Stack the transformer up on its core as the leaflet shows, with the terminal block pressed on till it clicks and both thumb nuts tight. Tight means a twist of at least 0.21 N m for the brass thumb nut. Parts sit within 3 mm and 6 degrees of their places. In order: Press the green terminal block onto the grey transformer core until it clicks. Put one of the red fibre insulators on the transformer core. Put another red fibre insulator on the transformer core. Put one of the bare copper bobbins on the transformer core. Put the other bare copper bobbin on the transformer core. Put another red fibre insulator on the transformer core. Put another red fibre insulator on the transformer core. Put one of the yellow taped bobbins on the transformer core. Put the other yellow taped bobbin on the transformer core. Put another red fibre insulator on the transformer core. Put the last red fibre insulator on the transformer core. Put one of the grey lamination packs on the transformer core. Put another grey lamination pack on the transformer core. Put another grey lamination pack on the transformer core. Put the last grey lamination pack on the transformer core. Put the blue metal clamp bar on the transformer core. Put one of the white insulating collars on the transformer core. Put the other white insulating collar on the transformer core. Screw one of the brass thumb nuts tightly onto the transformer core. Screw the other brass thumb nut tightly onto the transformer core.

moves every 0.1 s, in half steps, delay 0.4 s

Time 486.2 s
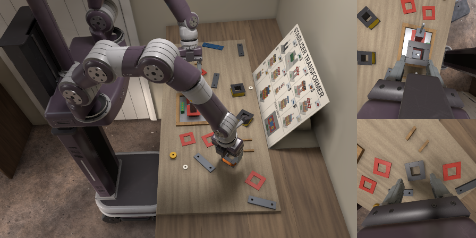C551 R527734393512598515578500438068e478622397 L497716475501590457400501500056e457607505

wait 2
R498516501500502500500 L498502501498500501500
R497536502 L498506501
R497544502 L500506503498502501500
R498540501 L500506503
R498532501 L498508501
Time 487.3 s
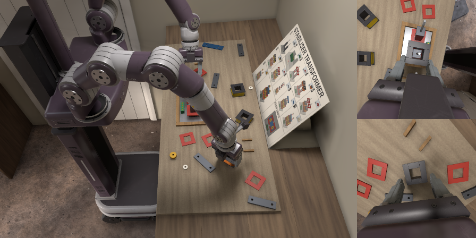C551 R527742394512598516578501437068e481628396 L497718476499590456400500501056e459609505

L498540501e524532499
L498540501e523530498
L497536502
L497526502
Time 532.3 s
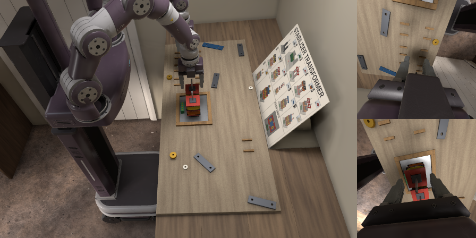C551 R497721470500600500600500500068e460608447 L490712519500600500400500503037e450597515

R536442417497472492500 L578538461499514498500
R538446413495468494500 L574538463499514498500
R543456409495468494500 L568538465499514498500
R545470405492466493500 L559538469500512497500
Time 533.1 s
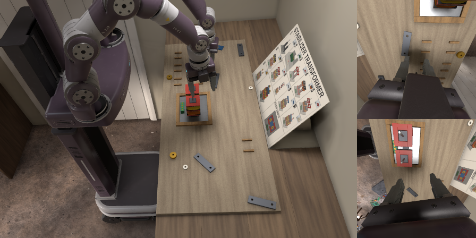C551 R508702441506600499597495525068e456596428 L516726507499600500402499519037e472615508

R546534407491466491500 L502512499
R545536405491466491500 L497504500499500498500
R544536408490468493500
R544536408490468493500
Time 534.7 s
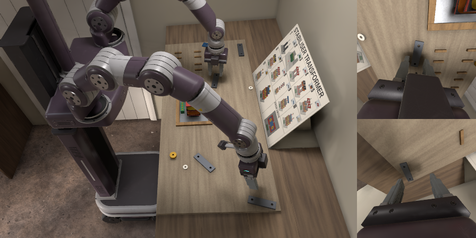C551 R547726363526596492535498594068e479629389 L524736502501600500402501522037e478625506

R500516497
hold
hold
hold
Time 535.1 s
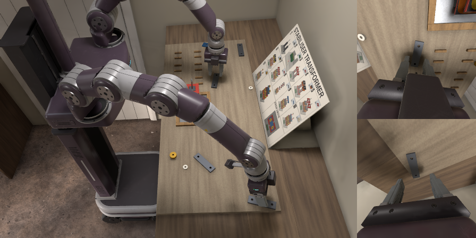C551 R552733354527596492530500595068e482641384 L524736502500600500402501522037e478625506

hold
hold
R498498504 L498498504
hold
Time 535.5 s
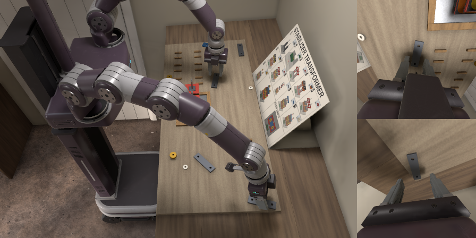C551 R552736353528596491531500595068e482643383 L524736502500600500402500522037e478625506

R498496504
L498500501
hold
hold
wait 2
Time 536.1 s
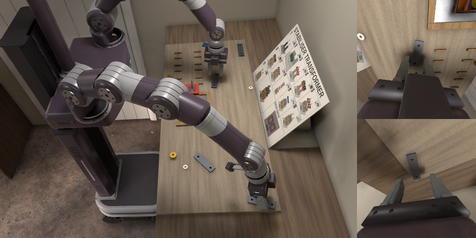C551 R552735353528596491531500595068e482643384 L524735503500600500402500522037e478625506

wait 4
L497516502
L498534504500502500500
L498542504
L497540502
L497530502
L497520502
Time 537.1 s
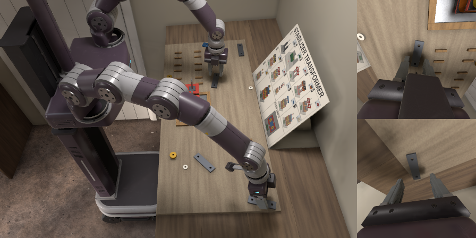C551 R552735353528596491531500595068e482643384 L524737503500600500402500522037e479626506

L498508501
L498502501
hold
hold
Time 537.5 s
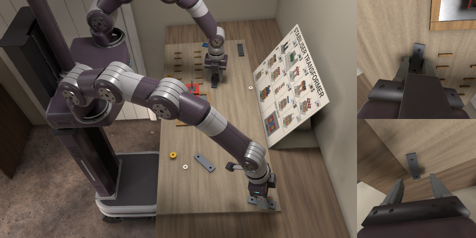C551 R552736353528596491531500595068e482643384 L524745503500600500403500523037e481632506

L498498501499500498462
hold
hold
hold
L497496500
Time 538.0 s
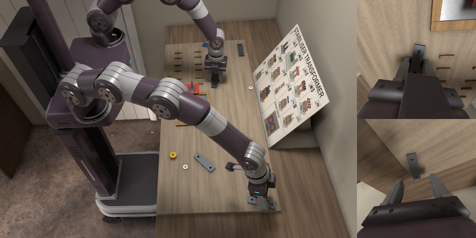C551 R552735353528596491531500595068e482643384 L524747503500600500403500523037e482634506

L496482498
L492462493
L486440481500498500500
L477426465500494500500
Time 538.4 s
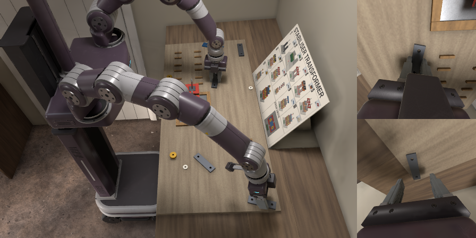C551 R552736353528596491531500595068e482643384 L524747503501600499403501523025e482633506

L469420451501492502500
L464420440500490503500
L461422437500488503500
L460424435498488501500
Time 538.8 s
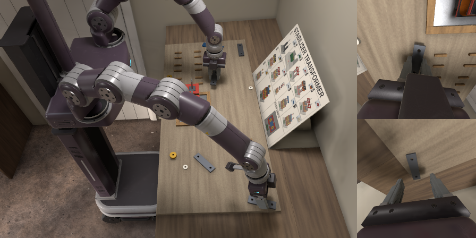C551 R552735353528596491531500595068e482643384 L522738500501600500402502522025e479627505

L460426435498488501500
L457426435500488503500
L459430433500488503500
L458440432498490501500
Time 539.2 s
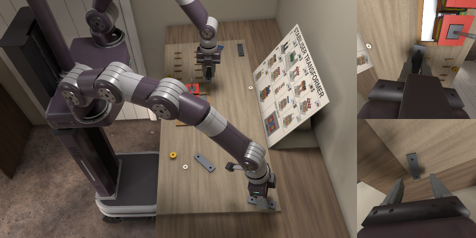C551 R552736353528596491531500595068e482643384 L516724489501600500401501515025e470614498

L460460435498490501500
L461480440500492503500
L468496449500494503500
L475504459
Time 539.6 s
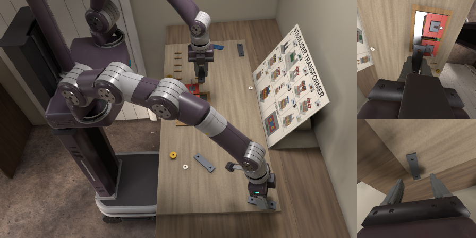C551 R552736353528596491531500595068e482643384 L506707473501600500400501506025e459603493

L482504471
L487502485
L491500494
hold
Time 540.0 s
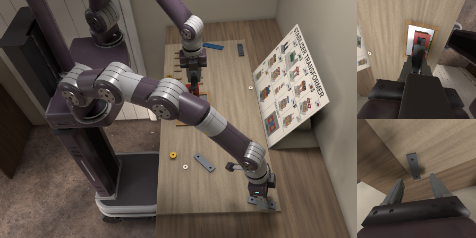C551 R552736353528596491531500595068e482643384 L499704461500600500400500501025e454600487

hold
hold
hold
hold
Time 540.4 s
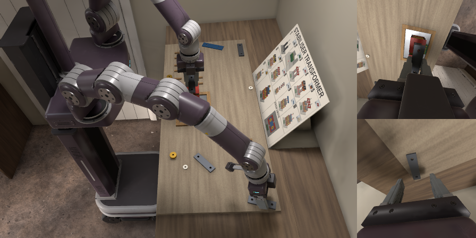C551 R552735353528596491531500595068e482643384 L497705457500600500400500501025e453601485

hold
R496508501500498500470 L498502511499500498500
R496520501 L499508518
R497528500 L498512521497500500500
R497528500497500500500 L498512521497500500500
R497528500 L497512517
R498526501 L497510510
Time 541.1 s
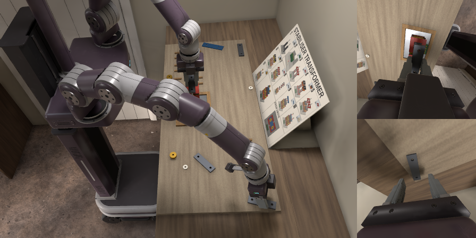C551 R552736353528596491530500595060e482643384 L497705458500600500400500501025e453601485

R498522501 L496512505
R497516502 L498514504
R497508502 L500518503
L498522501
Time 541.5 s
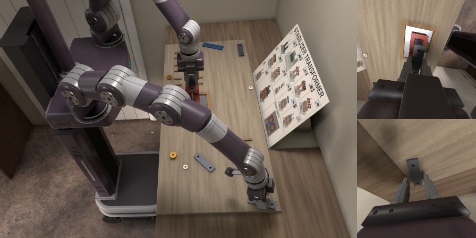C551 R552744353528596491530501595038e483649383 L497708462501600498400501501025e454601487

L497530502499500498500
L497536502
L498534501
L498530501
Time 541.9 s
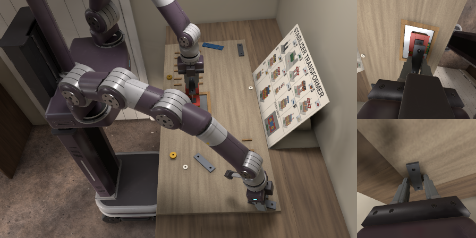C551 R552747353528596491530501595038e483652383 L497712462500600498400500501025e455603486

R498496501 L497522502
L497514502
L497506502
hold
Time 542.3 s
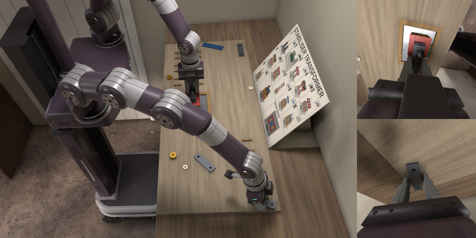C551 R552747353528596491530501595038e483652383 L497720462501600498400501501025e458608485

hold
R497498502500500500462 L498500501500500500513
hold
hold
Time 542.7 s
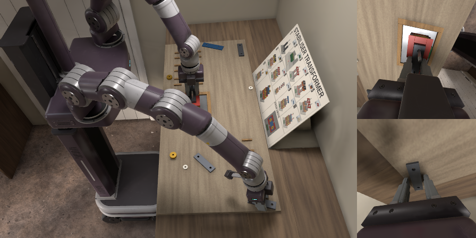C551 R552747353528596491530501595038e483652383 L497723462501600498400501501025e460610484

hold
R496488505 L498490507
R494470509 L497476512
R486452528500496500500 L494466532
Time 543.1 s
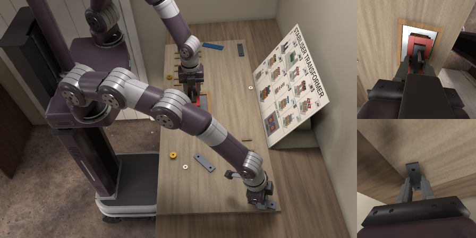C551 R552747353528596491530501595025e483652383 L497723462501600498400501501038e460610483

R470440554500488503500 L489466560
R463440572499478506500 L485472585
R461452576499470508500 L484482601
R463466574499464508500 L485488605
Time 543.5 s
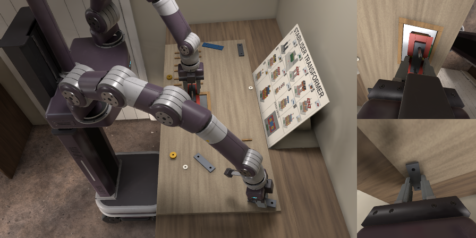C551 R551744354528596491529501596025e483649383 L497720463501600498400501501038e459608485

R463472572499462508500 L484492606
R463472572499462508500 L484492603
R463474572500462507500 L483490602503500500500
R463474572500462507500 L485490595
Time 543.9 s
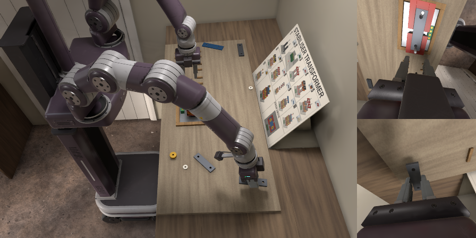C551 R544733368526596494513503599025e480633390 L495715481501600497400501501038e455602495

R463476572502462506500 L485492585
R463478572502462506500 L489494570
R463478572501462504500 L491496556504500502500
R463478572501462504500 L493496542
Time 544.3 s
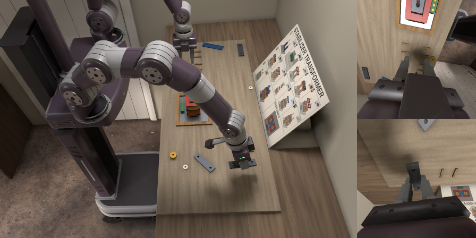C551 R537728383522598500485503599025e477623396 L492713503501600498400501501038e452599506

R463478572504462505500 L494498529
R463478572504460502500 L496498515
R460478571504460502500 L498498507
R460478571504462502500
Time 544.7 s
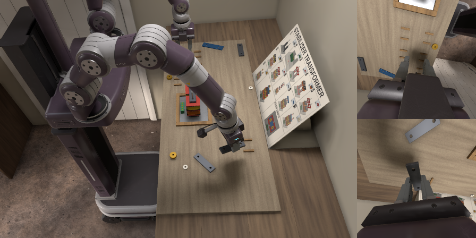C551 R530724398518598505459503591025e474616403 L490712517500600499400500501038e451597513

R463478572504462502500
R463478572504460502500
R463476572506460501500
R463478572506462501500
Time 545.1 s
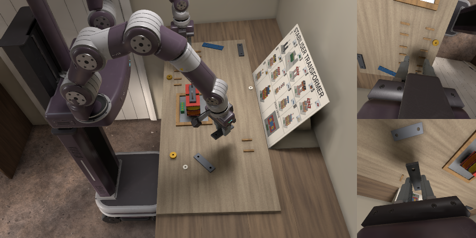C551 R522720413514598511435500576025e470610410 L490712520500600499400500501038e450597515

R463478572506462498500
R462478570506462498500
R462476570508462497500
R463478572509462499500
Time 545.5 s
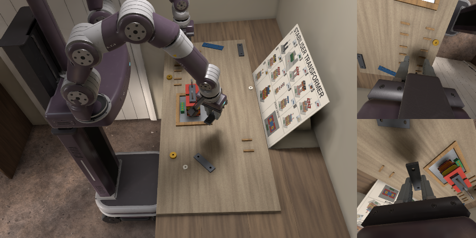C551 R515715428509598517416498555025e465606416 L490712520500600499400500501038e450597515

R463478572509462499500
R465476570508464497500
R462476570508468497500
R466478565506474498500
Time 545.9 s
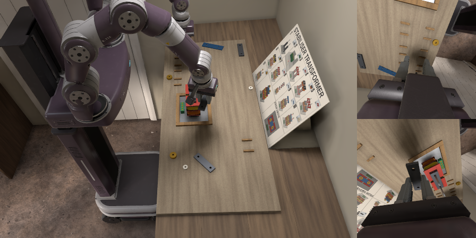C551 R507711443505597523405498530025e460602422 L490712520500600500400500501038e451597515

R470482554503484498500
R478486541503492498500
R486490528
R492494513
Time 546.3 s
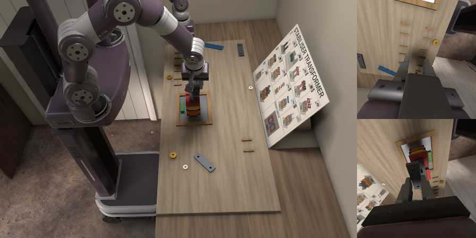C551 R500707458501596528400499506025e456600428 L490712520500600500400500501038e451597515

R496496505
hold
hold
hold
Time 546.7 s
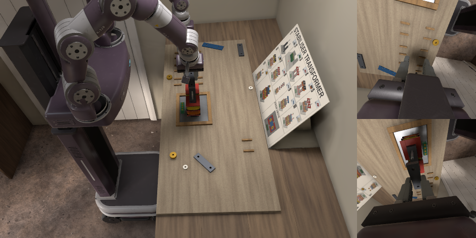C551 R497705466500596529400500501025e452598432 L490712520500600499400500501038e451597515

hold
hold
R498498497 L498498497
hold
R498498497
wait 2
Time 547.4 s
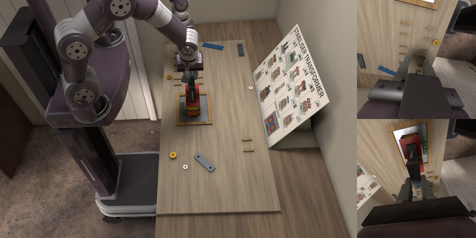C551 R496705466500596530400500501025e452598432 L490712520500600499400500501038e451597515

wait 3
R497504490502500499500
R499508481503500498500
R500512483504500499500
R499512488
